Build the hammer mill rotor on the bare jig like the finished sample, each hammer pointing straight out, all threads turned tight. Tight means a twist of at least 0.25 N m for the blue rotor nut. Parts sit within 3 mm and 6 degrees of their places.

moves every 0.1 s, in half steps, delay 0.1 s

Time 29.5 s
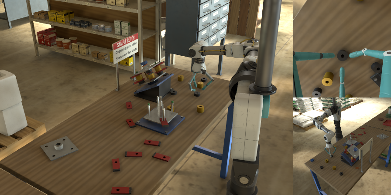C528 R579742714500600499404500530051t500468671i527516671m473516671e634646641

hold
R502496495
hold
R502500495500502500500t500502496i499499496m501499496
R499518494t500504498i496497498m504497498
R498540492t500502497i499499497m501499497
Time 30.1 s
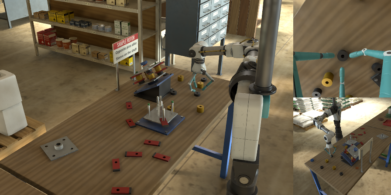C528 R579742714500600500405500530050t500469670i527516670m473515670e634646641

R498550492t500500499
R499548494i501501499
R503534496m499501500
hold
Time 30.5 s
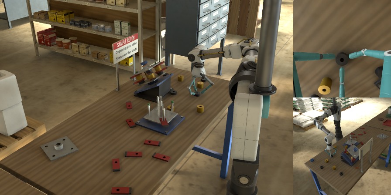C528 R579748713500600500405501530046t500470668i526514668m475514667e631646642

hold
hold
R502496495
hold
hold
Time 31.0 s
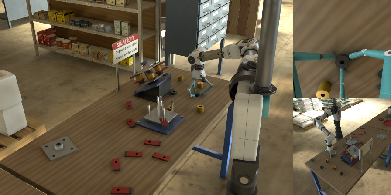C528 R579752713500600500405500530047t500470668i526515668m474515667e630645643

hold
hold
R501494493
hold
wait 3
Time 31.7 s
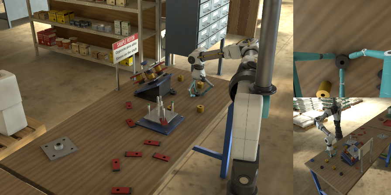C528 R579752713500600500405500530047t500470668i526515668m474515667e631645642

Rt500505500i495498500m504498500
hold
Rt500505500i496497500m504498500
Rt500505500i496497500m504497500
Rt500500499i496497500m504497500
Rt500502499i498499499m502499499
